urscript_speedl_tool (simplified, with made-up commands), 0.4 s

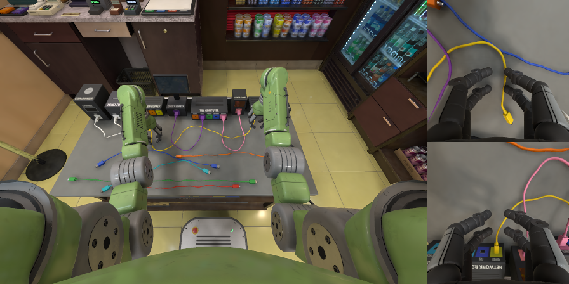R 222 608 486, 0 100 -2, -100 0 -5, 21, tips 18 -18 147, 18 19 147, -18 19 147, -18 -18 147. L -304 656 424, 4 99 -14, -96 -1 -28, 20, tips 19 18 147, 18 -18 147, -18 -19 147, -18 19 147. Base. Head 0 58. Camera 675, 0 85 53, 100 0 0

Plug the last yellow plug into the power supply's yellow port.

right: speedl(in_tool([0.000, 0.000, 0.000, 0.00, 0.00, 0.00]), a=5)
right: rq_move(212)
right: set_thumb([0.000, 0.000, 0.000])
right: set_index([0.000, 0.000, 0.000])
right: set_middle([0.000, 0.000, 0.000])
right: set_ring([0.000, 0.000, 0.000])
left: speedl(in_tool([0.000, 0.001, -0.005, 0.00, 0.00, 0.00]), a=5)
left: rq_move(214)
left: set_thumb([0.000, 0.000, 0.000])
left: set_index([0.000, 0.000, 0.000])
left: set_middle([0.000, 0.000, 0.000])
left: set_ring([0.000, 0.000, 0.000])
set_base([0.000, 0.000, 0.000])
set_head([0.00, 0.00])
